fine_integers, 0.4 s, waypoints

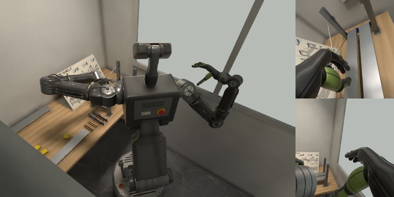R 119 -318 1246, 40 65 -64, 81 7 58, 96, tips 15 -12 123, 21 106 124, 4 106 125, -13 107 122, -28 104 102. L 405 232 943, 0 1 -100, -94 33 0, 15, tips 15 -32 124, 24 -62 126, 6 -62 126, -10 -40 66, -21 -39 60. Base. Camera -661 221 1863, 69 -22 -69, -23 -97 8
11908,-31834,124613,-16591,-22430,-12927,9600,1493,-1214,12303,2107,10568,12423,395,10633,12532,-1254,10670,12162,-2815,10437,10222,40513,23163,94260,-18093,25608,110,1518,1476,-3175,12435,2355,-6184,12587,631,-6202,12554,-994,-4007,6618,-2139,-3906,5965,0,0,0

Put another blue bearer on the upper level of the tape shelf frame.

11849,-31795,124628,-16589,-22420,-12939,9600,1492,-1200,12307,2113,10562,12425,393,10631,12533,-1256,10666,12164,-2816,10434,10224,29717,30271,88576,-12200,28967,-79,1498,1461,-3187,12453,2366,-6170,12527,641,-6171,12560,-1002,-4028,6599,-2099,-3834,5964,1,0,0
